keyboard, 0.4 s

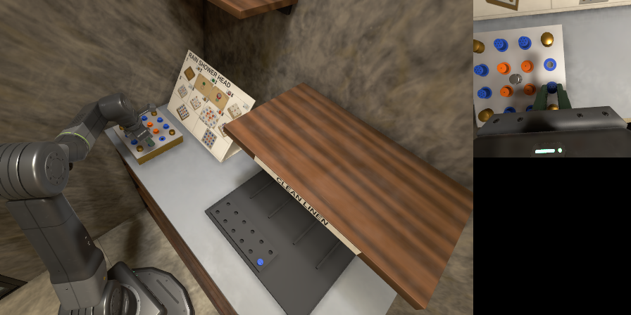R -280 734 614, 22 96 20, 67 0 -74, 19. Base. Camera 803, 8 79 60, 100 -10 0

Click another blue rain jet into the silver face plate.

> z15
